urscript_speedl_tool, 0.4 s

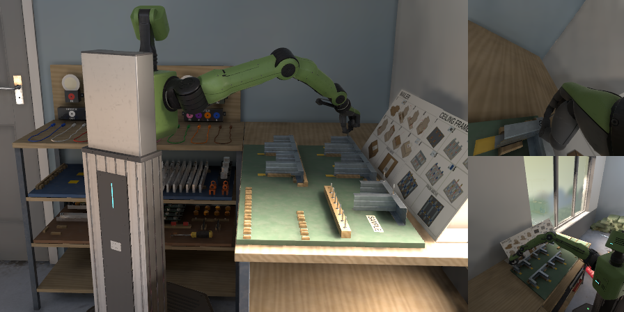R 475 500 2060, 13 99 7, 66 -14 74, 0, tips 18 38 106, 19 52 108, 7 44 68, -10 41 60. Base. Camera 579, 0 28 96, 100 0 0

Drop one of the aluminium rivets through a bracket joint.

speedl(in_tool([0.003, -0.003, 0.021, 0.00, -0.01, 0.04]), a=5)
rq_move(255)
set_thumb([0.000, 0.000, 0.000])
set_index([0.000, 0.000, 0.000])
set_middle([0.000, 0.000, 0.000])
set_ring([0.000, 0.000, 0.000])
set_base([0.000, 0.000, 0.000])
